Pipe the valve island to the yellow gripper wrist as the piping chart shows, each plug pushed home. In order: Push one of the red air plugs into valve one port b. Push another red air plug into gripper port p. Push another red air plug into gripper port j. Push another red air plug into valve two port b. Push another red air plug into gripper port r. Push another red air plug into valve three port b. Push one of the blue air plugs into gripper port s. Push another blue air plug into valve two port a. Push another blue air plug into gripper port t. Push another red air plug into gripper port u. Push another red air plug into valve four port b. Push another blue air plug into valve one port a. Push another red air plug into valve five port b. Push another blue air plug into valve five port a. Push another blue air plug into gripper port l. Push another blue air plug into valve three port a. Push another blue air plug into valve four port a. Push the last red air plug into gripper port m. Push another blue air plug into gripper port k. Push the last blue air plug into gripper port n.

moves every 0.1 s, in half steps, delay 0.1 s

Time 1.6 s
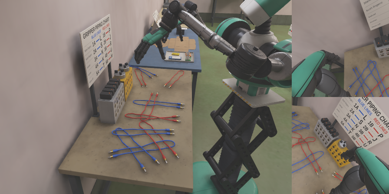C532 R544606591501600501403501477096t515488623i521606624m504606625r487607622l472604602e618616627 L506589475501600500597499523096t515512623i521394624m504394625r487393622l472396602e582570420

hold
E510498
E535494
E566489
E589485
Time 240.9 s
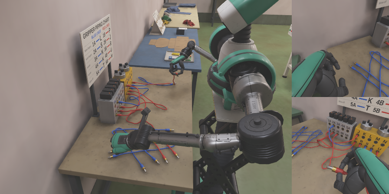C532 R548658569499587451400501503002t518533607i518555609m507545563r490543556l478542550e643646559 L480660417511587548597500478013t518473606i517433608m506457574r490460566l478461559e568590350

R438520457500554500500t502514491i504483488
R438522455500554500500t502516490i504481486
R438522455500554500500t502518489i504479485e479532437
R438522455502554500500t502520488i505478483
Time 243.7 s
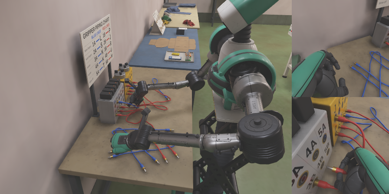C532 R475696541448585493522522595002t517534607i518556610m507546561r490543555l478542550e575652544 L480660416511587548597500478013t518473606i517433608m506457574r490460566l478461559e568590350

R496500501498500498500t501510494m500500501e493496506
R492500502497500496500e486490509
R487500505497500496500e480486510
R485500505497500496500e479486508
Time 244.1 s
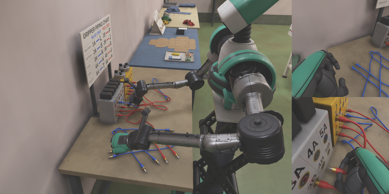C532 R474696541449586492522522595002t517534607i518556610m507546562r490543555l478542550e573651545 L480660416511587548597500478013t518473606i517433608m506457574r490460566l478461559e568590350

R483500506498504498500
R482498504500506500500
R486496503502506502500
R490496502502506502500t502511494i504484491
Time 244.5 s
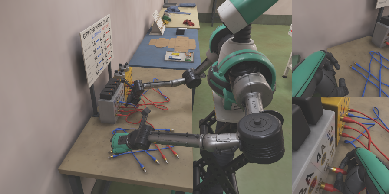C532 R470696543450586493525523594002t517534607i518556610m507546562r490543555l478542550e569649545 L480660416511587548597500478013t518473606i517433608m506457574r490460566l478461559e568590350

R492496502502504502500t503514493i504482489
Rt503516491i504481487
Rt503518489i505479485
Rt503520487i505477483
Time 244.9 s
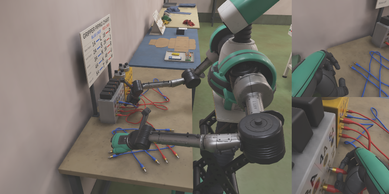C532 R469696543449586495527522594002t516534607i519555610m507546562r490543555l478542550e568648544 L480660416511587548597500478013t518473606i517433608m506457574r490460566l478461559e568590350

Rt504522486i506476481
hold
R496498499500502500500
R494496499
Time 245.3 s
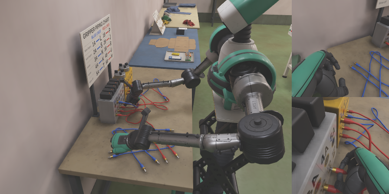C532 R469696543449586495527522594002t516534607i518555609m507546562r490543555l478542550e568648544 L480660416511587548598500478013t518473606i517433608m506457574r490460566l478461559e568590350

R488496502500502500500
R484496503500502502500
R476496503500504502500
R468496504500504502500
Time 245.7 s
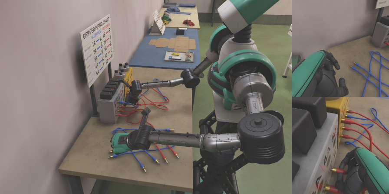C532 R468695543449586496529522593001t515534607i518555609m507546562r490543555l478542550e566647542 L480660416511587548597500478013t518473606i517433608m506457574r490460566l478461559e568590350

R470496504
R476496503
R486496501
R496496499500496500500
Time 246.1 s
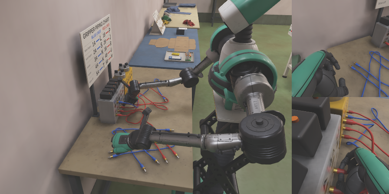C532 R466695544449586497531522593001t513534606i518555609m507546562r490543555l478542550e564646542 L481660416511587548597500478013t518473606i517433608m506457574r490460566l478461559e568590350

R502496498
R504496497500494500500
R504496497
hold
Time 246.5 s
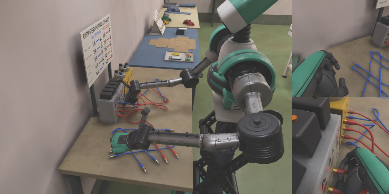C532 R467695543449586495528521594001t515534607i518555609m507546562r490543555l478542550e566647543 L480660416511587548598500478013t518473606i517433608m506457574r490460566l478461559e568590350

hold
hold
Rt505521487i505477483m500499501r500500501l500500501
Rt504514493i503486490m500499504r500500503
Rt503503497i501500496m499499506r500496505l501498504
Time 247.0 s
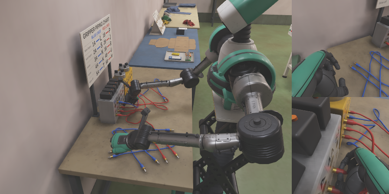C532 R467695543449586495528521594001t515534607i519555609m507545564r490543556l478542551e566647543 L480660416511587548597500478013t518473606i517433608m506457574r490460566l478461559e568590350

Rt502496500i499508498m499499507r500499506l501497507
Rt502495501i498509498m500500506r500499504l501498508
Rt501494502i498507499m500500506r500500503l500499507
Rt500498500i499503500m500500502r500500502l500500505
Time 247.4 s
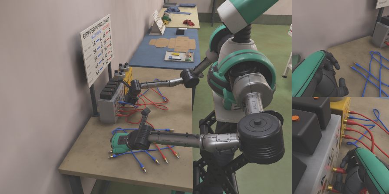C532 R467695543449586495528522594011t517529608i517565607m506544573r490541563l479539560e566647543 L480660416511587548598500478013t518473606i517433608m506457574r490460566l478461559e568590350

Rt500500499m500500502r500500502
Ri500499501r500500502l500501500
R502500500i500499500l500500499
R504496499500498502500m500500501r500499501l500500498
R512490500500492502500r500499501
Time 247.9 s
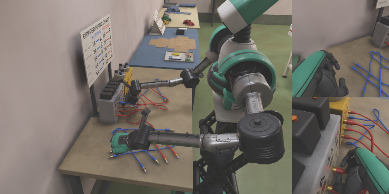C532 R468695543449586495527522594010t517529607i517565608m506544574r490541565l479539560e567647543 L480660416511587548597500478013t518473606i517433608m506457574r490460566l478461559e568590350

R524482497501486504500
R540468494501476506500
R551458490502466508500t500498500i500502500e567518558
R556456487502456508500e573510569
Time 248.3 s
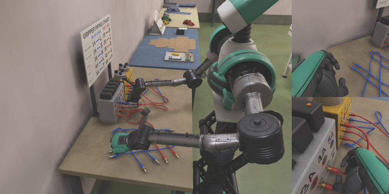C532 R474690542447584489514522597010t517529607i518565608m506544574r490540566l479539559e577651551 L480660416511587548597500478013t518473606i517433608m506457574r490460566l478461559e568590350

R555464479501448506500e571502567
R546474474502444502500
R537484472504442499500
R531488471504440499500
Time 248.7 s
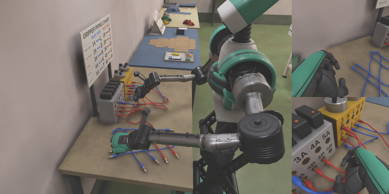C532 R486682535454583469472520594013t517528607i518567608m506544574r490540566l479539559e590651564 L480660416511587548597500478013t518473606i517433608m506457574r490460566l478461559e568590350

R529490470504440501500e534472556
R529490470504440501500
R531490469502438502500
R531490469502438502500
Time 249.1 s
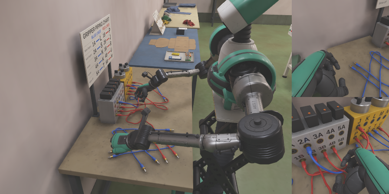C532 R493681528471584455434516573013t517528607i518567608m506544574r490540566l479539559e597644575 L480660416511587548597500478013t518473606i517433608m506457574r490460566l478461559e568590350

R529490470502440502500
R527488470504440501500
R529488470503440504500
R529490470503440504500
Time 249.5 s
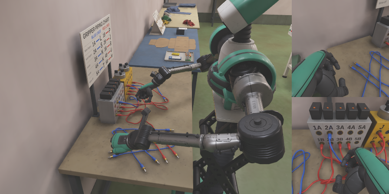C532 R500679521492586449408513538013t517528607i518567608m506544574r490540566l479539559e599637584 L480660416511587548597500478013t518473606i517433608m506457574r490460566l478461559e568590350

R529490470503440504500
R528492468503440504500
R526498468503440504500
R526502468503440504500
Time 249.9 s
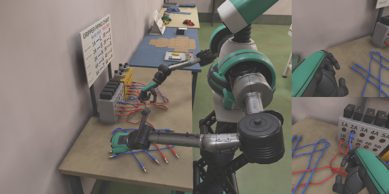C532 R507677515509587451401511501013t517528607i518567608m506544574r490540566l479539559e596631588 L480660416511587548597500478013t518473606i517433608m506457574r490460566l478461559e568590350

R528506468505440503500
R528508468505440505500
R528508466503440505500
R528508466504442507500
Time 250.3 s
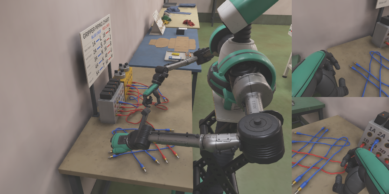C532 R514679509525589462409508458013t517528607i518567608m506544574r490540566l479539559e591631587 L480660416511587548597500478013t518473606i517433608m506457574r490460566l478461559e568590350

R530508465504442507500
R530510465502440508500
R530508465502440508500e461506479
R530508465502440508500
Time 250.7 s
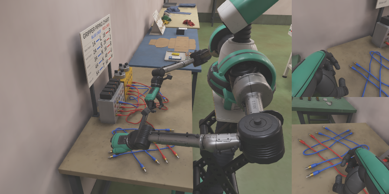C532 R521681501534592479439504421013t517528607i518567608m506544574r490540566l479539559e584633583 L480660416511587548598500478013t518473606i517433608m506457574r490460566l478461559e568590350

R530508467499440506500
R532510465499442506500
R530512467500444508500
R525520473497452507500
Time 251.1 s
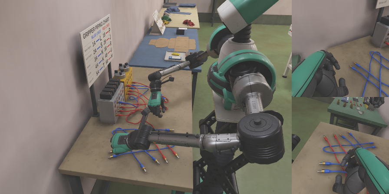C532 R528684495535594494478502402013t517528607i518567608m506544574r490540566l479539559e576635577 L480660416511587548597500478013t518473606i517433608m506457574r490460566l478461559e568590350

R520532478497462505500
R514546487498476502500
R505552495
R502542498500498500500
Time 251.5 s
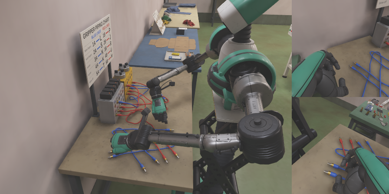C532 R531691492533594499497500400013t517528607i518567608m506544574r490540566l479539559e574638571 L480660416511587548598500478013t518473606i517433608m506457574r490460566l478461559e568590350

R500528500
R500512500
hold
hold
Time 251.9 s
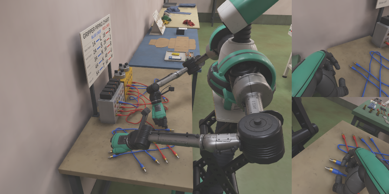C532 R531696492533594499498500400013t517528607i518567608m506544574r490540566l479539559e574639570 L480660416511587548598500478013t518473606i517433608m506457574r490460566l478461559e568590350

hold
R504510497492498500500
R507522496484496501500
R509530494480496502500
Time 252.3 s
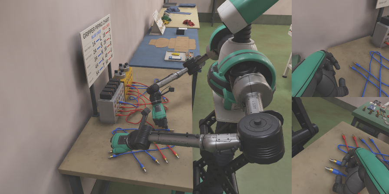C532 R532699491533594493499493400013t517528607i518567608m506544574r490540566l479539559e576641570 L480660416511587548597500478013t518473606i517433608m506457574r490460566l478461559e568590350

R507532494482498500500
R505528497488498500500
R502522502
R500512510
